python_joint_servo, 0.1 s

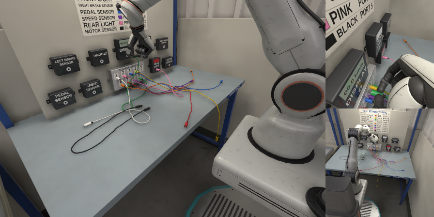R joints 0 29 80 -49 59 104, 813 -78 206, 48 20 -85, 1 -97 -23, 0, tips 25 52 154, 27 78 156, 9 64 89, -14 61 79, -31 60 72. Torso joints 488. Base. Camera 85 503 422, 57 -64 -52, -76 -65 -2
arm.servo_j([-0.003, 0.513, 1.390, -0.861, 1.034, 1.809])
arm.gripper.move(0.000)
arm.move_thumb(0.025, 0.052, 0.154)
arm.move_index(0.027, 0.078, 0.156)
arm.move_middle(0.009, 0.064, 0.089)
arm.move_ring(-0.014, 0.061, 0.079)
arm.move_little(-0.031, 0.060, 0.072)
torso.move(0.488)
base.move(0.000, 0.000, 0.000)

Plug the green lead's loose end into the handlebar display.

arm.servo_j([-0.003, 0.513, 1.391, -0.862, 1.033, 1.811])
arm.move_thumb(0.026, 0.060, 0.150)
arm.move_index(0.028, 0.072, 0.153)
arm.move_middle(0.009, 0.065, 0.087)
arm.move_ring(-0.015, 0.062, 0.077)
arm.move_little(-0.031, 0.060, 0.071)
